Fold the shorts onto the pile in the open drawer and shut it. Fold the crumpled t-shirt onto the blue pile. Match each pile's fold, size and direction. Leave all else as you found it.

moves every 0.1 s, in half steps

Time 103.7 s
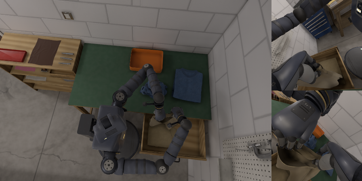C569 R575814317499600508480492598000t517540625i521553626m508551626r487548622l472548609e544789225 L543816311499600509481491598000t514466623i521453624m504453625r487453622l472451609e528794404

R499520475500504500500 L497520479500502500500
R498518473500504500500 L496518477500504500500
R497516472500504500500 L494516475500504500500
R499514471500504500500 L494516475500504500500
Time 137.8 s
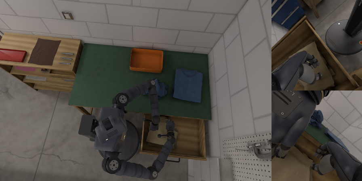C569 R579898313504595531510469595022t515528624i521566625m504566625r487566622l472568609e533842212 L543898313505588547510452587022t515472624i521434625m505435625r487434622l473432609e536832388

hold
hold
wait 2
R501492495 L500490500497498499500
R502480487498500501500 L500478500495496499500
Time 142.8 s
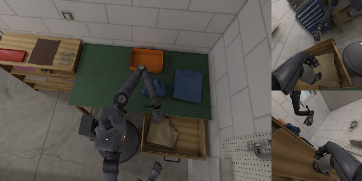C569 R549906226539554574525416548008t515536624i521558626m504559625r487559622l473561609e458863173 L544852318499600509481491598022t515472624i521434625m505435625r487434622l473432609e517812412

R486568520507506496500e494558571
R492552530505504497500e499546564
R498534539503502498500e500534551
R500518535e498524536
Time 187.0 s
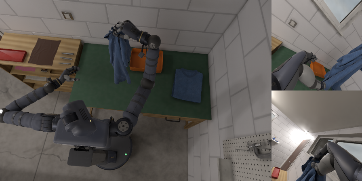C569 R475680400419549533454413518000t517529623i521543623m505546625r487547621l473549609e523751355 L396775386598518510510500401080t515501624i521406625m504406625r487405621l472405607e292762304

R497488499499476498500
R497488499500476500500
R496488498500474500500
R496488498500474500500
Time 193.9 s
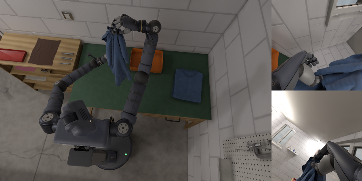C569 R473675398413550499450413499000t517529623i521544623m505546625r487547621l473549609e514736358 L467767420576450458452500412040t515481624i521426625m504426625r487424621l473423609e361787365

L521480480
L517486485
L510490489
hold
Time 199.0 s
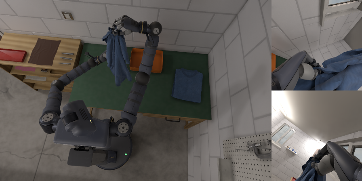C569 R474677398413550501450413500000t517529623i521544623m505546625r487547621l473549609e515739358 L464761417577455454452507413000t516460624i522449626m504453626r487453621l473451610e356785365

R510516497500506500500 L441464496530502503500
R510518497500506500500 L441460496530500503500
R509518495500506500500 L445460494530500503500
R507520496500506500500 L446458493532502502500
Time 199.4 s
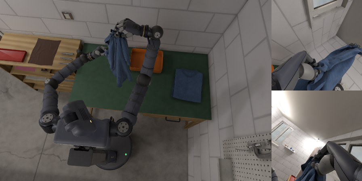C569 R476681398413550506450413503000t517529623i521544623m505546625r487547621l473549609e518745358 L450752416577470444451527417000t516460624i522449626m504453626r487453621l473451610e348778365

R506520494500506500500 L448456491532502502500
R506520494500508500500 L450454490530500503500
R504520495500508500500 L453452488530500503500
R504522495500506500500 L458452488530502503500
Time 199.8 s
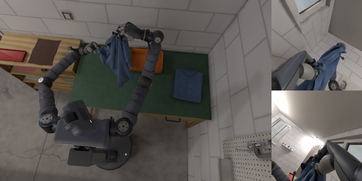C569 R478686397414550511451413506000t517529623i521544623m505546625r487547621l473549609e520752357 L439743413578485439450544426000t516460624i522449626m504453625r487453621l473451610e341770365

R502524496499506498500 L461454489530502503500
R501524497499506498500 L462452488532502502500
R500524496500508500500 L464450487532500502500
R499524494500508500500 L466448486530500503500
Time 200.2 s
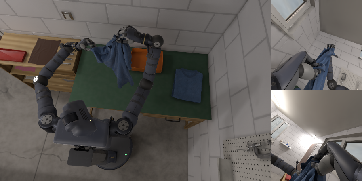C569 R478692396415550515451413509000t517529623i521544623m505546625r487547621l473549609e522758356 L431733411577502437448559438000t516460624i522449626m504453625r487453621l473451610e337763364

R499526494500508500500 L465446484530502503500
R498528492500508500500e515538486 L465444481530502503500
R498528492500508500500 L467444480530500503500
R498528492500508500500 L469442479530500503500
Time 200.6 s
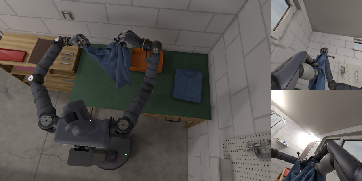C569 R477698395416550520451413512000t517529623i521544623m505546625r487547621l473549609e525766353 L423722407577518439446570454000t516460624i522449626m504453625r487453621l473451610e334755363

R498530492500510500500 L469440479532502502500
R495532491500510500500 L472438477532502502500
R493532492500508500500 L477438477530500503500
R493532492502508499500 L479438477529500501500
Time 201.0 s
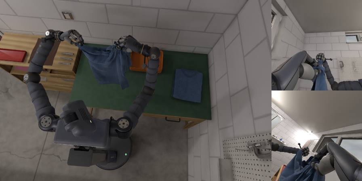C569 R477704394417550526452413516000t517529623i521544623m505546625r487547621l473549609e527775350 L418710403576532444444577470000t516460624i522449626m504453625r487453621l473451610e333745362

R493534492502508499500 L481436476530500503500
R493534492500510500500 L487434475530500503500
R493534492500510500500 L494434475530500503500
R488536491500510500500 L499434475530502503500
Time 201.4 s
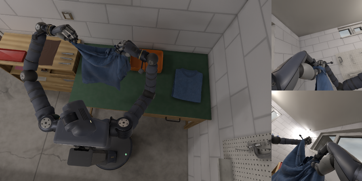C569 R475712393420550532453413519000t517529623i521544623m505546625r487547621l473549609e528783346 L414697398575546453443581488000t516460624i522448626m504453625r487453621l473451610e335735361

R479538492500512500500 L499432475530502503500
R468540494500514500500 L498430478530500503500
R462540495500514500500 L497428476530500503500
R461538493500512500500 L498434478527500502500
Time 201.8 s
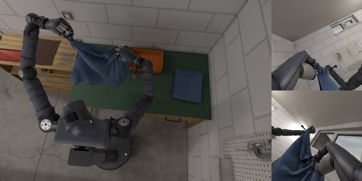C569 R469722392424550541456413524000t517529623i521544623m505546625r487547621l473549609e528792341 L414680393573559466440580509000t516459624i522448626m504453625r487453621l473451610e341722360

R465532493500510500500 L499442479524500502500
R472524496500508500500 L501456486517500501500
R483516499500506500500 L499472491510500501500
R491510501 L498486497
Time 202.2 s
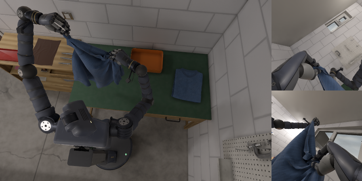C569 R463727391426550546458413526000t517529623i521544623m505546625r487547621l473549609e526797339 L414671390572564474439577520000t516459624i522448626m504453625r487453621l473451610e347714358

L500496500502500499500
L500500500
hold
hold
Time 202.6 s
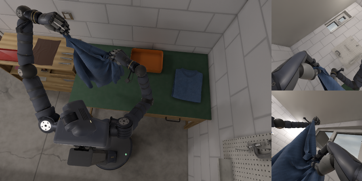C569 R462728391427550546458413526000t517529623i521544623m505546625r487547621l473549609e526797339 L414670390573564475439577520000t516459624i522448626m504453625r487453621l473451610e347713358

hold
hold
hold
L499498498
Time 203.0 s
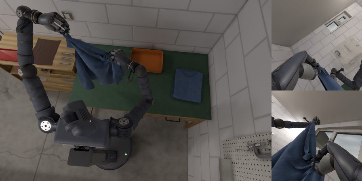C569 R462728391427550546458413526000t517529623i521544623m505546625r487547621l473549609e526797339 L414670390573564475439577520000t516459624i522448626m504453625r487453621l473451610e347713358

hold
hold
hold
hold
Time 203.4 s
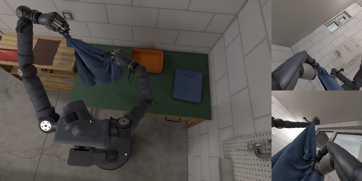C569 R462728391427550546458413526000t517529623i521544623m505546625r487547621l473549609e526797339 L414670390573564475440577520000t516459624i522448626m504453625r487453621l473451610e347713358

hold
hold
hold
hold
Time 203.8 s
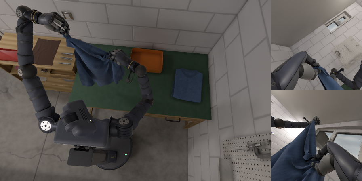C569 R462728391427550546458413526000t517529623i521544623m505546625r487547621l473549609e526797339 L414670390573564475440577520000t516459624i522448626m504453625r487453621l473451610e347713358

hold
hold
hold
hold
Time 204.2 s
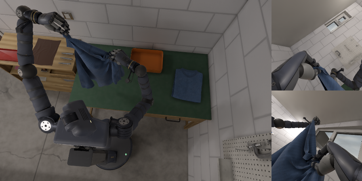C569 R462728391427550546458413526000t517529623i521544623m505546625r487547621l473549609e526797339 L414670390573564475440577520000t516459624i522448626m504453625r487453621l473451610e347713358

hold
hold
hold
hold
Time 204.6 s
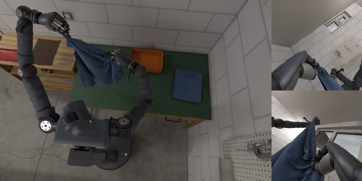C569 R462728391427550546458413526000t517529623i521544623m505546625r487547621l473549609e526797339 L414670390573564475440577520000t516459624i522448626m504453625r487453621l473451610e347713358

hold
hold
hold
hold
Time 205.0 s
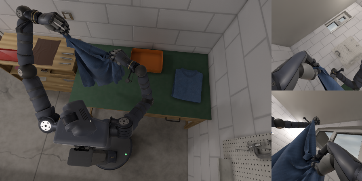C569 R462728391427550546458413526000t517529623i521544623m505546625r487547621l473549609e526797339 L414670390573564475440577520000t516459624i522448626m504453625r487453621l473451610e347713358

hold
hold
hold
hold
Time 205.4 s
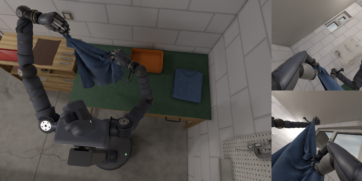C569 R462728391427550546458413526000t517529623i521544623m505546625r487547621l473549609e526797339 L414670390573564475440577520000t516459624i522448626m504453625r487453621l473451610e347713358

hold
hold
hold
hold
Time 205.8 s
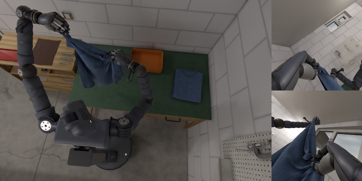C569 R462728391427550546458413526000t517529623i521544623m505546625r487547621l473549609e526797339 L414670390573564475440577520000t516459624i522448626m504453625r487453621l473451610e347713358

hold
hold
hold
hold
